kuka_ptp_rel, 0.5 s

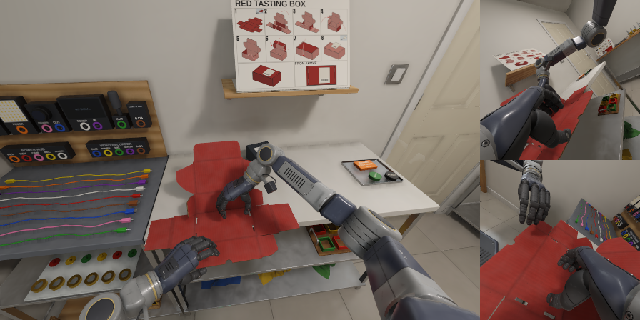R joints 20 68 -64 57 92 -83 -61, 548 -47 865, -8 1 -100, -3 100 2, 60, tips 15 9 125, 21 84 125, 4 84 125, -12 85 122, -28 87 109. L joints 77 -29 -49 118 58 -89 -82, 391 42 867, 40 -55 -73, -44 59 -68, 43, tips 15 -18 125, 21 -76 125, 4 -76 125, -12 -77 122, -27 -79 109. Torso joints 519. Base. Head -7 36. Camera 121 -11 1397, 81 -10 -58, -12 -99 0

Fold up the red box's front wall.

R: PTP_REL {A1 -1.84, A2 -2.14, A3 -1.86, A4 -5.33, A5 0.05, A6 2.51, A7 -4.99}
R: GRIP(60.4)
L: PTP_REL {A1 -0.23, A2 -1.54, A3 2.10, A4 -6.14, A5 0.09, A6 2.03, A7 -7.42}
L: GRIP(43.6)
SET_torso({t1 -0.9})
